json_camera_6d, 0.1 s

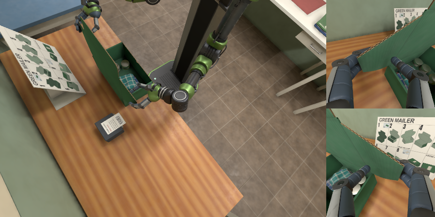R -423 -419 821, -40 91 9, -91 -41 2, 47, tips 0 -32 146, 12 32 147, -12 32 147. L -148 -52 732, -94 21 26, -12 -95 30, 47, tips 0 32 145, 12 -31 147, -12 -32 147. Base. Camera 934, 12 -32 -94
{"right": {"position": [-0.423, -0.419, 0.821], "rotation": [-0.058, 0.073, -0.996, -0.913, -0.407, 0.023], "gripper": 0.047, "thumb": [0.000, -0.032, 0.146], "index": [0.012, 0.032, 0.147], "middle": [-0.012, 0.032, 0.147]}, "left": {"position": [-0.148, -0.052, 0.732], "rotation": [-0.310, -0.251, -0.917, -0.123, -0.946, 0.301], "gripper": 0.047, "thumb": [0.000, 0.032, 0.145], "index": [0.012, -0.031, 0.147], "middle": [-0.012, -0.032, 0.147]}, "base": [0.000, 0.000, 0.000]}

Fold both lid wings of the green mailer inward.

{"right": {"position": [-0.399, -0.421, 0.825], "rotation": [-0.088, 0.059, -0.994, -0.880, -0.472, 0.050], "gripper": 0.047, "thumb": [0.000, -0.032, 0.145], "index": [0.012, 0.032, 0.147], "middle": [-0.012, 0.031, 0.147]}, "left": {"position": [-0.137, -0.073, 0.740], "rotation": [-0.306, -0.223, -0.926, -0.191, -0.938, 0.289], "gripper": 0.047, "thumb": [0.000, 0.033, 0.146], "index": [0.012, -0.032, 0.147], "middle": [-0.012, -0.031, 0.147]}, "base": [0.000, 0.000, 0.000]}
